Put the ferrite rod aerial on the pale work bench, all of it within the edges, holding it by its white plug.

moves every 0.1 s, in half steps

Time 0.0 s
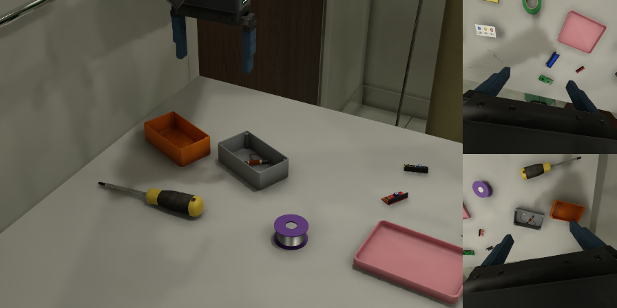C534 R490639514500600500410500544110e498631632 L609632460500600500410500545110e730590494

R501496502 L501496502
R501498502500502500500 L501496502
R504504499500506500500
R509512498497514500500
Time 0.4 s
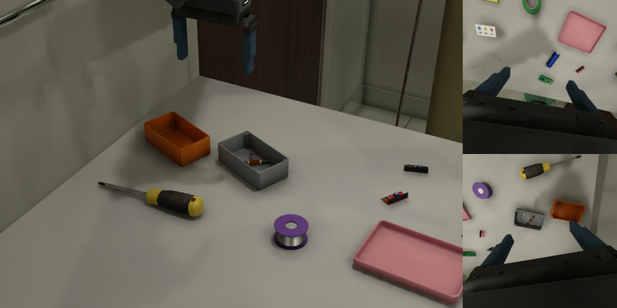C534 R490639514500600500411500546110e498631631 L609632460500600500410500545110e730590494

R513522494494524499500e517514492
R519530492494536499500e521518491
R524538488494544499500e527522489
R528544488493548498500e534528491
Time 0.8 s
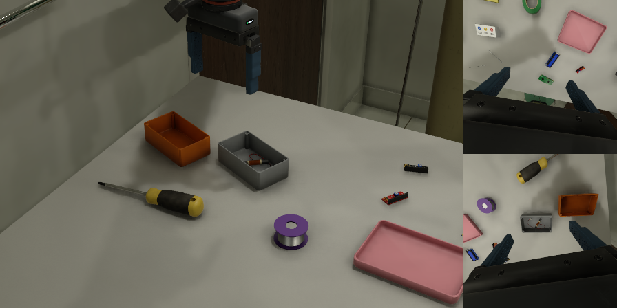C534 R494647511500600496428503569110e502635632 L609632460500600500410500545110e730590494

R528548488492552496500e535530493
R531548488492556496500e536532494
R530548489492554496500e536532494
R531546491493552495500e537530496
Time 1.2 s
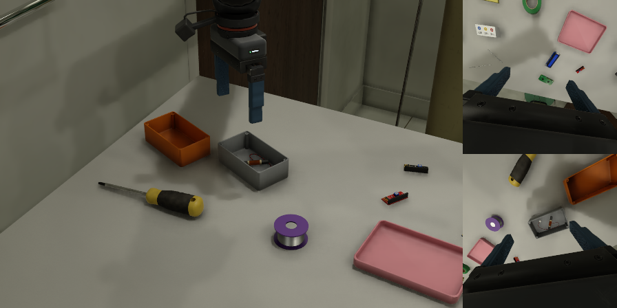C534 R500658508500600491460509591110e509643633 L609632460500600500410500545110e730590494

R527540492493548495500e535526495
R523534494493542495500e532522495
R517528496495534497500e525516496
R514520499496526495500e519512492
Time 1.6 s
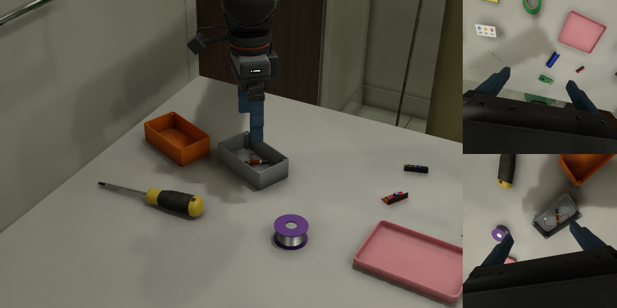C534 R505665507501599487488513598110e515648635 L609632460500600500410500545110e730590494

R507510499498514497500e511506491
hold
R501498502
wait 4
R501496504
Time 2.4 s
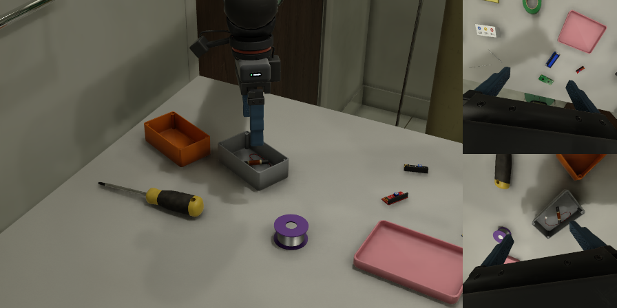C534 R505666507501599486492514599110e516649635 L609632460500600500410500545110e730590494

R501494504
hold
R500496503
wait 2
R502504503503504500460
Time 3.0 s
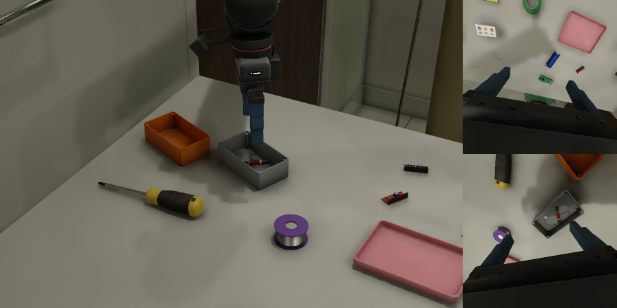C534 R505666507501599486492514599110e516649635 L609632460500600500410500545110e730590494

R504510505506506501460
R507514505510508500460
R508516504511510501460
R507518502511510501460
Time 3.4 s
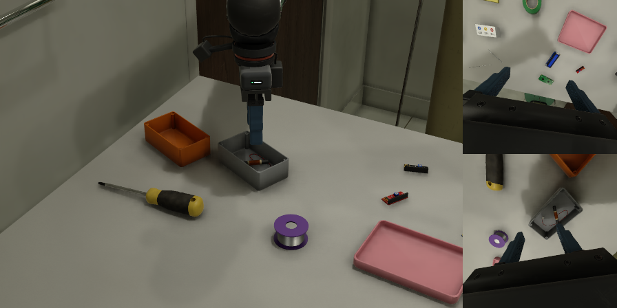C534 R506669507500600492497508600055e518649633 L609632460500600500410500545110e730590494

R507518502511510501463
R505514503510508500500
R505510503507508499500
hold
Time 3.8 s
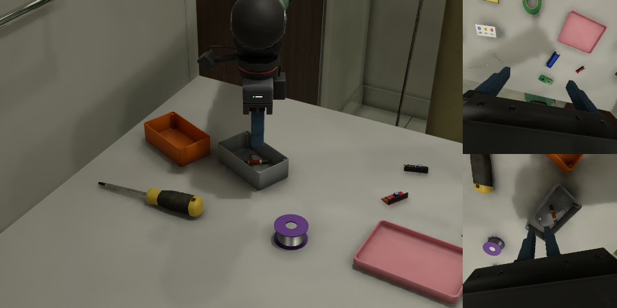C534 R507673508500600499503501600018e520650630 L609632460500600500410500545110e730590494

hold
R500496503
hold
R500500503501500502496
R501514502502500509500
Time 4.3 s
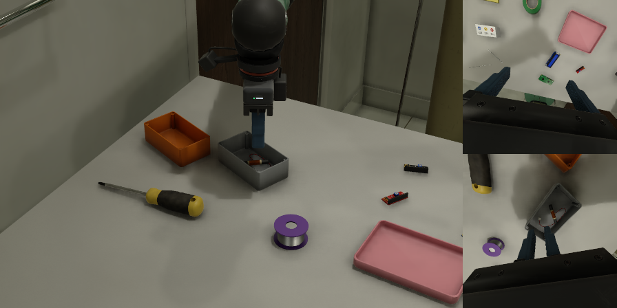C534 R508673508500600500504500600016e520650630 L609632460500600500410500545110e730590494

R502532503500500516500
R502546503500500516500
R502550503500500510500
R501544502
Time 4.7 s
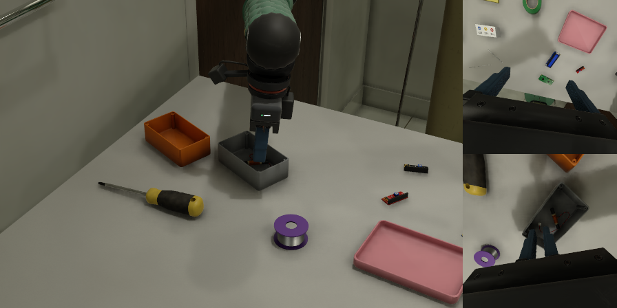C534 R508682508490600501505500600014e521651632 L609632460500600500410500545110e730590494

R500538503
R500530503
R500524503
R498514501
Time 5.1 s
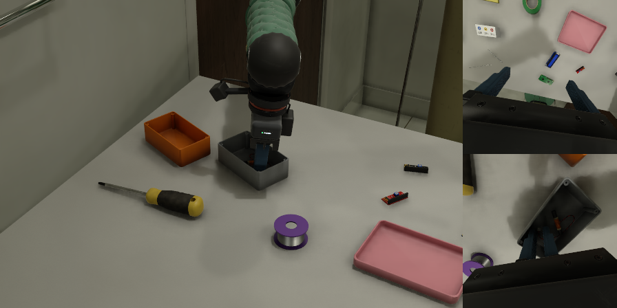C534 R508689508490599501505499600014e523653633 L609632460500600500410500545110e730590494

R497508502
R497504502
hold
hold
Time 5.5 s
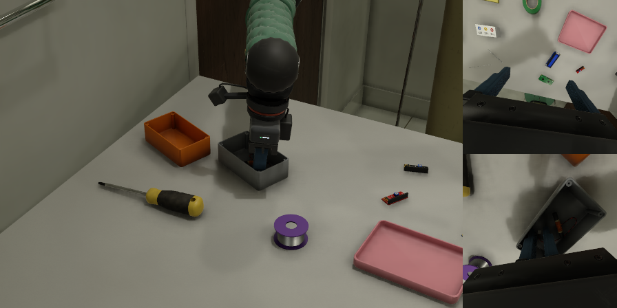C534 R507691508490599501505500600014e523653633 L609632460500600500410500545110e730590494

R500498503498500501495
hold
hold
R501498502500500500497
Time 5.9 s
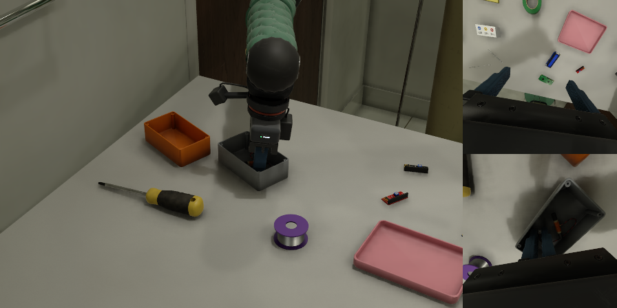C534 R507691508489599500505500600009e523653633 L609632460500600500410500545110e730590494

Re496492485
hold
hold
R498498501500500500497
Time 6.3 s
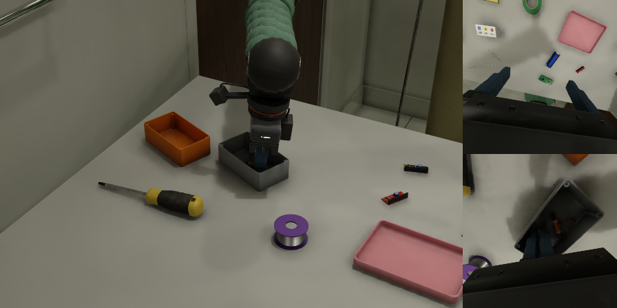C534 R508691508489599500505500600005e522652633 L609632460500600500410500545110e730590494

hold
hold
R500498503500500500505
R500494503
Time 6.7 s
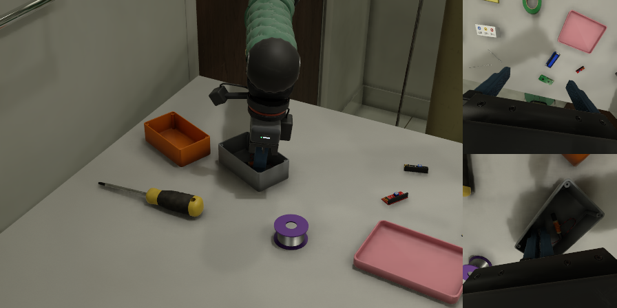C534 R507691508489599501505500600005e522652633 L609632460500600500410500545110e730590494

R499478506
R498458507499500498500
R497442512495500497500
R497434518491500495500
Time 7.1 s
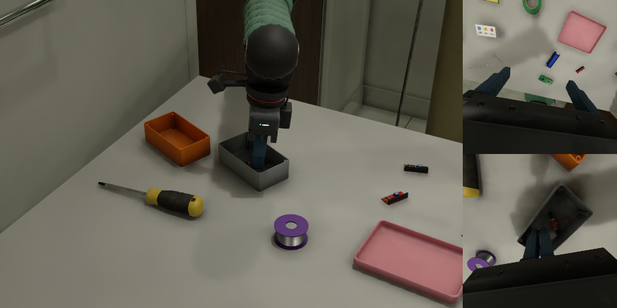C534 R507684509490600499505501600005e521652634 L609632460500600500410500545110e730590494

R494420528485498491500
R493410533479498486500
R493406533476498486500e485500532
R494406528477500487500e486498524
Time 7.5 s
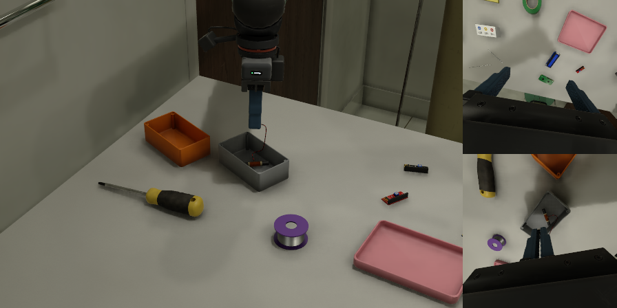C534 R506666515498599485504515599005e518652643 L609632460500600500410500545110e730590494

R497412518480500491500e490496510
R499420508482500494500
R500418503483500498500 L501498502
R501420502483500498500
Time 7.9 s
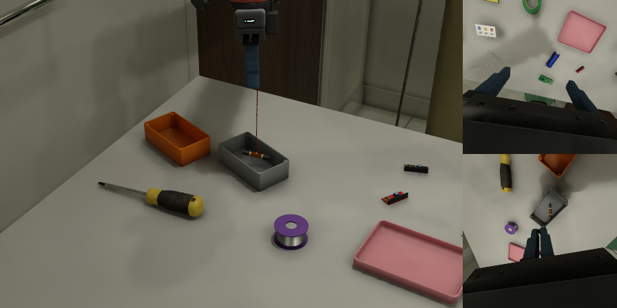C534 R506649517503596472505528596005e516652645 L609632460500600500410500545110e730590494

R500432503486500498500
R500450503490500500500
R501468502494500499500
hold
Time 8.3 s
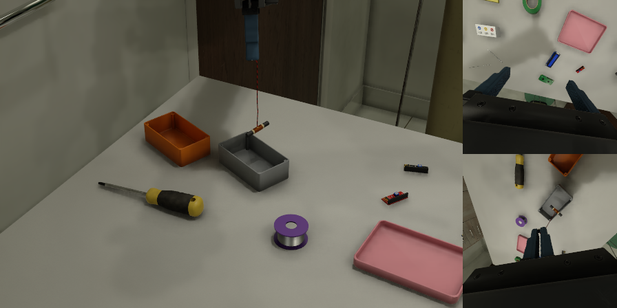C534 R505639517503593464505535593005e515651645 L609632460500600500410500545110e730590494

hold
hold
R500498503
L500496503
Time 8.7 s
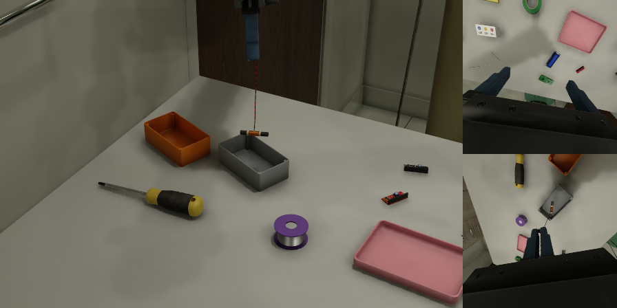C534 R506638517503593464505536593005e515651645 L609632460500600500410500545110e730590494

hold
hold
hold
hold
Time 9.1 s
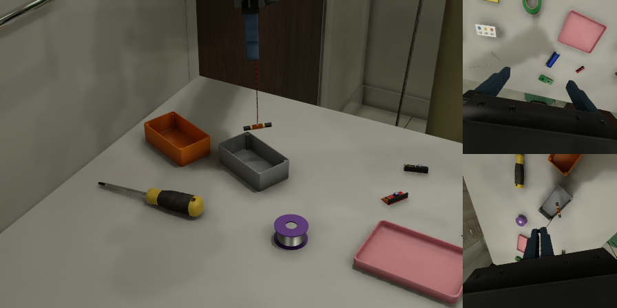C534 R505638517503593464505536593005e515651645 L609632460500600500410500545110e730590494

hold
R512498493501500502500
R524498486504500502500
R538500474506500501500 L501498502
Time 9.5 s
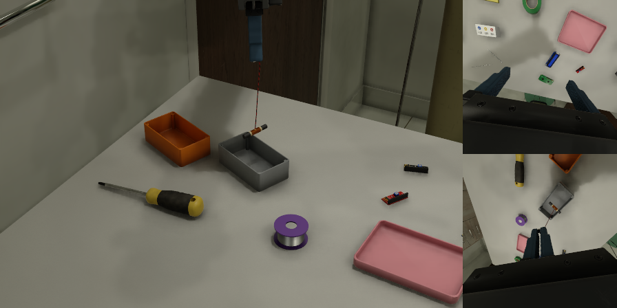C534 R508638515503594466505534594005e516651642 L609632460500600500410500545110e730590494

R549500466507500499500e509488447
R560500457510500500500e488470443
R567500452511500501500e470454440
R571504451511498501500e480458434
